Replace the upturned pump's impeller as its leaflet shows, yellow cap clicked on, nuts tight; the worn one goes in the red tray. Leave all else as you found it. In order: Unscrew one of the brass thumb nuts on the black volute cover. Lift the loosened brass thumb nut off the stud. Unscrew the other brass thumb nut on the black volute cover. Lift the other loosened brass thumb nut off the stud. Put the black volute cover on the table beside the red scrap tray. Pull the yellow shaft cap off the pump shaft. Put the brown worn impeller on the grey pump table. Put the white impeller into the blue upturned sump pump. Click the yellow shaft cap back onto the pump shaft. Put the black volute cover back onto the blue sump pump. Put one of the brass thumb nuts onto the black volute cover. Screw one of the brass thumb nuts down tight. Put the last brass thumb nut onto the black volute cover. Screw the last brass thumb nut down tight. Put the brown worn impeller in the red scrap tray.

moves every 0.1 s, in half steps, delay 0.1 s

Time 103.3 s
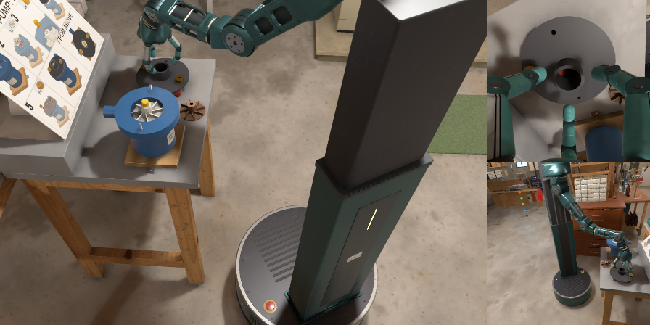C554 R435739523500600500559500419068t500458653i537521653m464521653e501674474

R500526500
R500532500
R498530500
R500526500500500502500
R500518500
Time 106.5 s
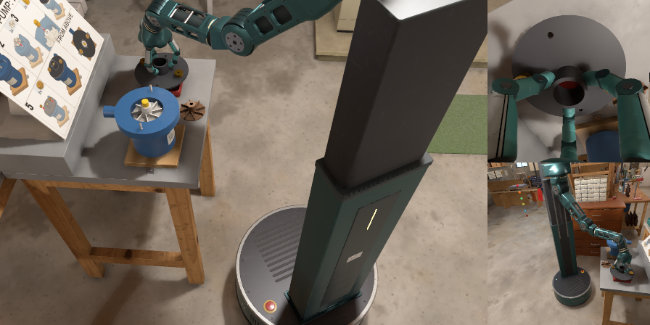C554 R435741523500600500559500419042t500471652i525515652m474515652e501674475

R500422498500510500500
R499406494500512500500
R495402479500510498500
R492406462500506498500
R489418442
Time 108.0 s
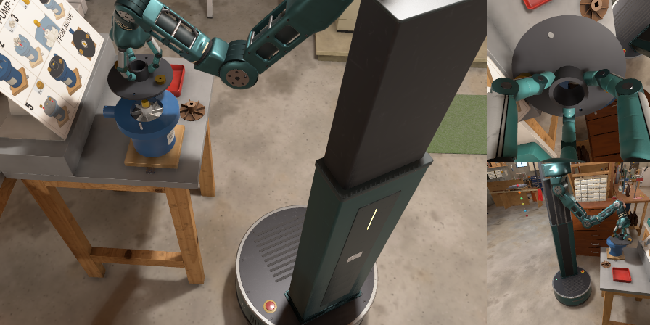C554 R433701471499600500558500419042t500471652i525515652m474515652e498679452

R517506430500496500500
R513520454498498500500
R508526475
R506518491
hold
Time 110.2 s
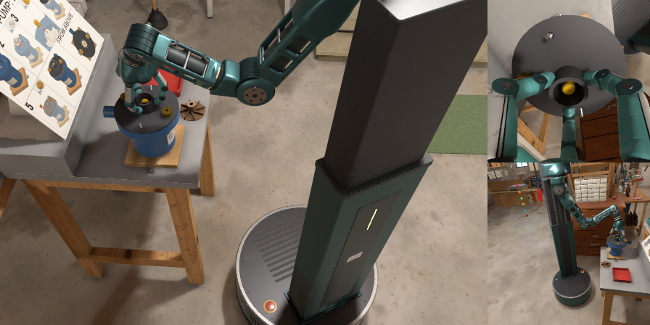C554 R436715458500600500560500420042t500471652i525515652m474515652e507685444

hold
R500500500t500511496i486492494m514492494
Rt500499500i499500500m501500500
Ri501500500m499500500
Rt500499500i501501500m499501500
R500502500t500499500i501501500m499501500
Rt500498500i502501500m498501500
Rt500491500i508504500m492504500
Rt500491500i508505500
hold
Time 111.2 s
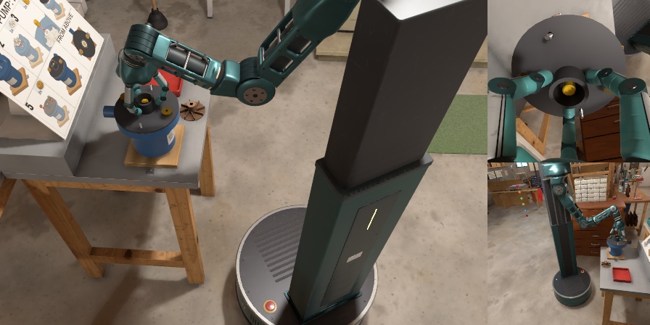C554 R436715458500600500560500420053t500465652i530517652m470517652e507685444

Rm497502500
hold
hold
R500490500
R500474500
R502464498500502500500t500505500i495497500m505497500
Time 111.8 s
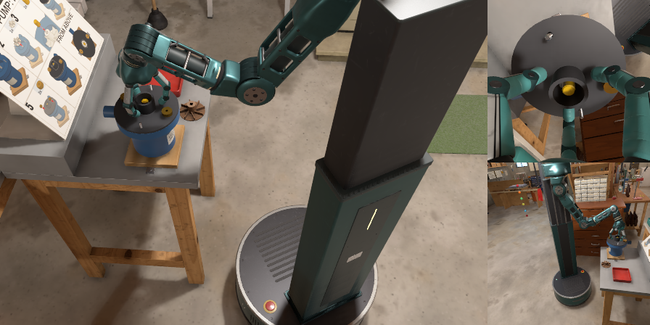C554 R436714458500600500560500420067t500459652i536521652m464521652e506685444

R507464497500504500500t500511500i490494500m510494500
R517470493500508500500t500503500i496497499m504497499
R537478486500512500500t500510498i487492496m513492496
R552490478500516498500t500503500i497498500m503498500
R556500476500518498500t500505499i494497499m506497499
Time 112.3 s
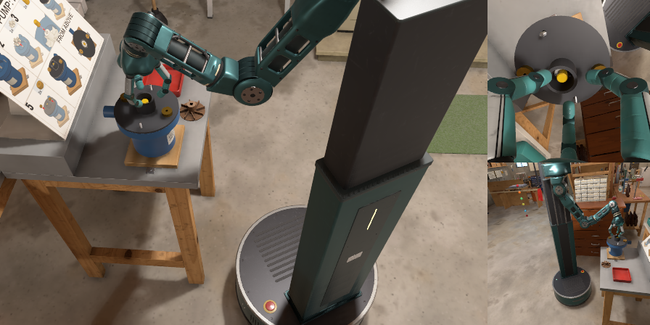C554 R440706456499600500555500417048t500467652i528516651m473516651e506684443

R548506481500516500500t500512496i486492495m514492495
R532514489500512498500t500501500i499499500m501499500
R517516495500508498500t500496502i506503503m494503503
hold
hold
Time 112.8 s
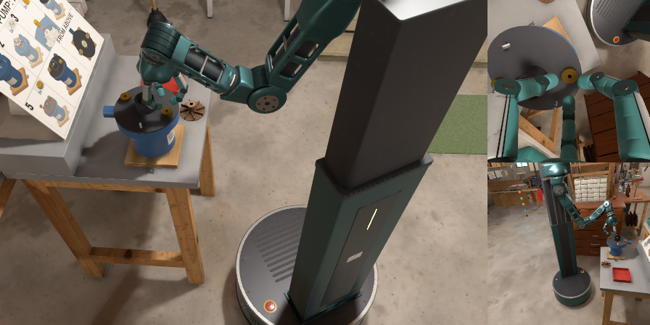C554 R450708452500600500544500410034t500473651i521512651m479512651e513688441

hold
hold
R500512500
R500526500
R500532500
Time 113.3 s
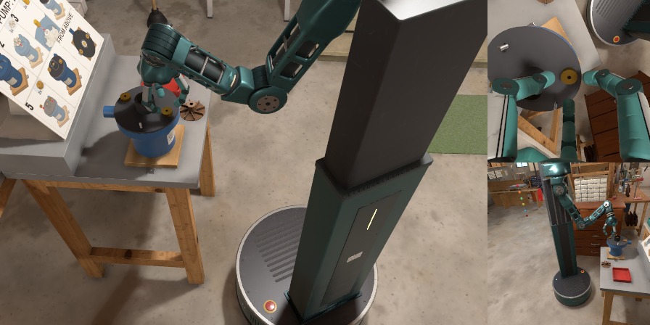C554 R450709452500600500544500410043t500470652i526515653m474515653e513688441

R500532500
R500526500
R502520500
hold
R500502500
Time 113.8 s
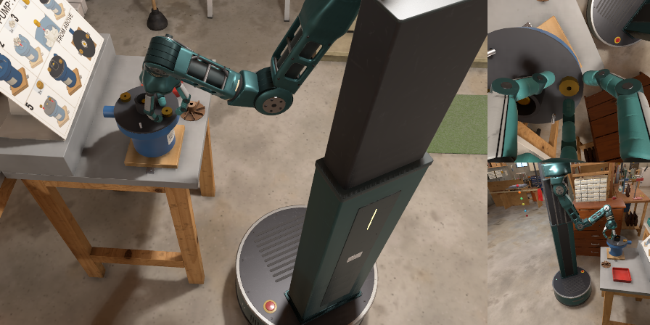C554 R450717452500600500544500410043t500470652i526515653m474515653e517690441

hold
Rt500505500i495497500m505497500
hold
R500500500t500505500i495497500m505497500
Rt500505500i495497499m505497499
Rt500504500i495497500m505497500
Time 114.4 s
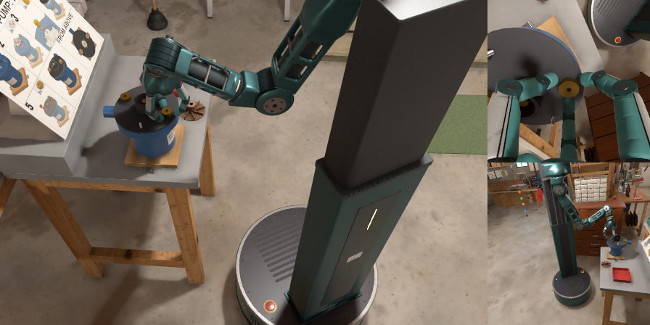C554 R450717452500600500544500410033t500475652i522512653m479512653e517690441

Rt500505500i495497500m505497500
Rt500505500i496498500m504497500
Rt500501500i498499499m502499499
Rt500506497i490494495m510494495
Rt500512494i482490490m518490490
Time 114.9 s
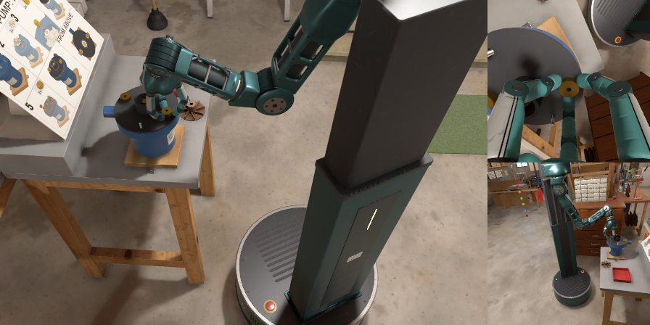C554 R450717452500600500544500410024t500480653i518510653m482510653e517690441

Rt500517491i478487486m523487486
hold
R500494500i479488487
R500484500
R500478500
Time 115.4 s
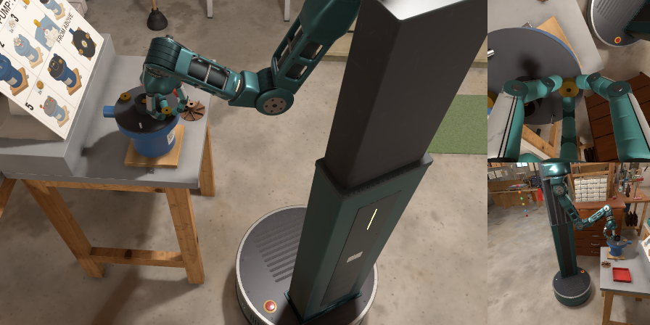C554 R451716452500600500544500410021t500481652i516509652m484509652e517690441

R500476500
R500482500
R500490500
hold
hold
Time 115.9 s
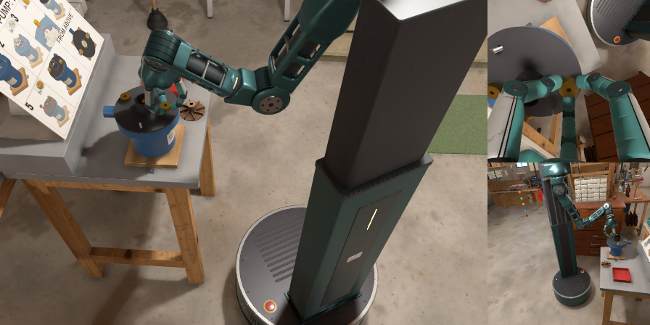C554 R450712452500600500544500410021t500481652i516509652m484509652e515689441

hold
R495482505500502500500
R490466515500504500500
R477462533500508500500
R465470553500512500500
R457484570500516500500
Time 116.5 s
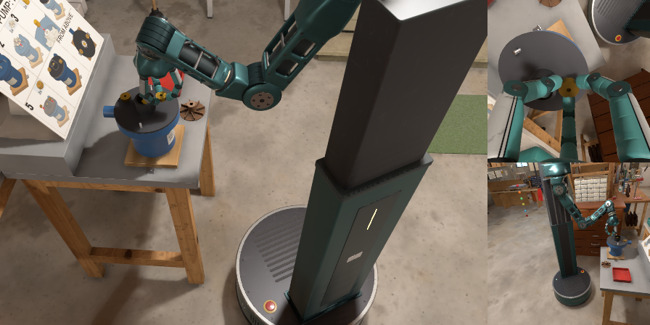C554 R447706456500600500540500408021t500481652i516509652m484509652e510686442

R455498578500516500500
R462514571500514500500
R475524555500512500500
R487530532
R494528515
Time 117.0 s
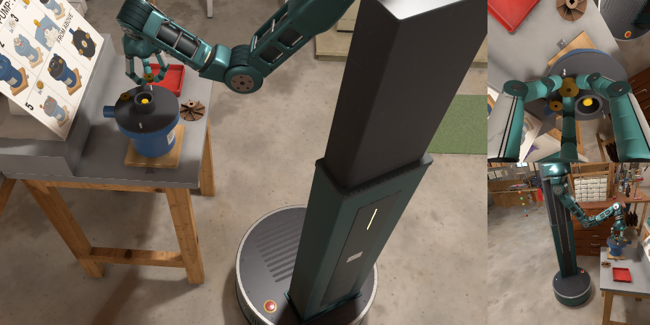C554 R438708474501600499528499404021t500481652i516509652m484509652e501681450

R499518504
hold
hold
hold
R500502500500502500500
R500504500
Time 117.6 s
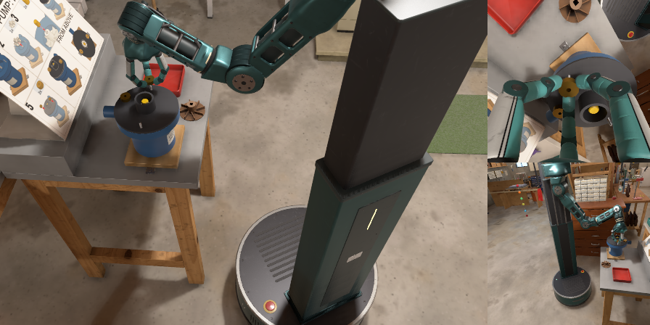C554 R437712475500600500528500404021t500481652i516509652m484509652e502681450

R500506500
R500510500
R500514498
R500514498
R500514500
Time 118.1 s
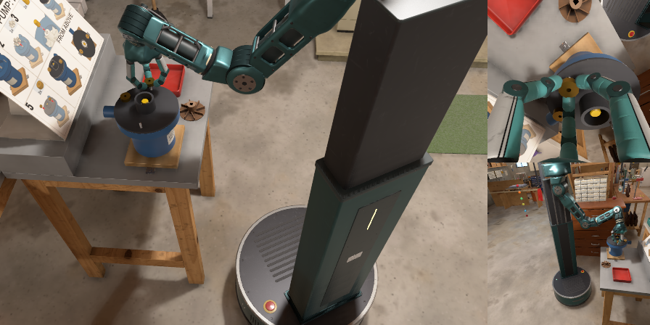C554 R437714475500600500527500404021t500481652i516509652m484509652e502682450

R500512500502502502500
R500508500502516502500
R500502500500532500500
R500500500500540500500
R500500500500538500500t500512495i484491492m517491491
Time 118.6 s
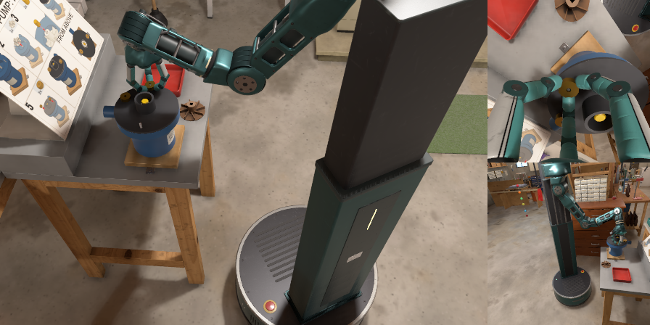C554 R437716475499600500516500401021t500481652i516509652m484509652e502681450

R500500500500524500500t500504498i494497497m506497497
Rt500499500i501500500m499500500
Rt500499500
Rt500499500i501501500m499501500
Rt500498500i502501500m498501500
